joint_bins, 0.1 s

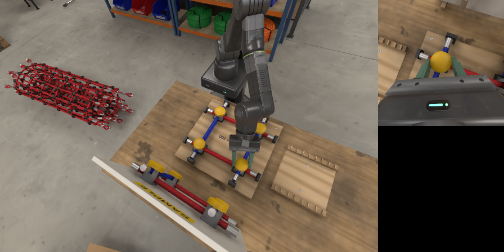R joints -41 41 83 -19 25 30, 610 351 79, 49 24 -84, 44 -90 0, 52. Torso joints 372. Base. Camera 887 381 817, -37 -37 -85, -54 83 -12

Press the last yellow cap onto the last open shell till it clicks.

128 128 128 128 127 128 83 128 128 128 128
